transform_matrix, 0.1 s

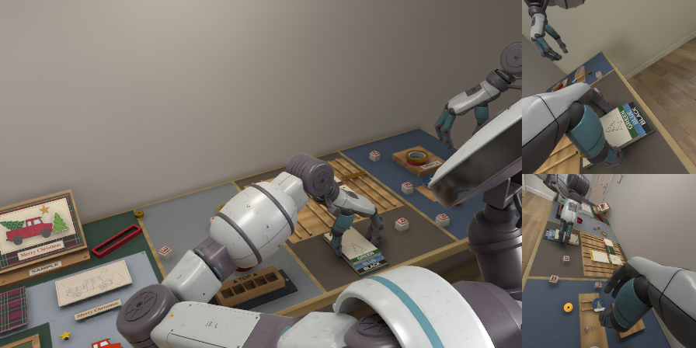R 729 -443 162, 0 0 -100, 51 86 0, 39, tips 22 28 153, 33 88 154, 9 88 154. L 613 -48 25, 0 0 -100, -8 100 0, 80, tips 22 -8 153, 34 -109 155, 9 -108 155. Base. Camera -238 490 819, 81 -29 -51, -37 -93 -5
right matrix: -0.860 0.510 0.004 0.729 0.510 0.860 0.000 -0.443 -0.004 0.002 -1.000 0.162; gripper: 0.039; thumb: 0.022 0.028 0.153; index: 0.033 0.088 0.154; middle: 0.009 0.088 0.154
left matrix: -0.997 -0.083 -0.001 0.613 -0.083 0.997 -0.001 -0.048 0.001 -0.001 -1.000 0.025; gripper: 0.080; thumb: 0.022 -0.008 0.153; index: 0.034 -0.109 0.155; middle: 0.009 -0.108 0.155
base: 0.000 0.000 0.000

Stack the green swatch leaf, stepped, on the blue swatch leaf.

right index: 0.034 0.088 0.154
left matrix: -0.997 -0.083 -0.010 0.613 -0.083 0.997 -0.002 -0.048 0.010 -0.001 -1.000 0.019; gripper: 0.078; thumb: 0.022 -0.010 0.153; index: 0.034 -0.108 0.155; middle: 0.009 -0.107 0.155
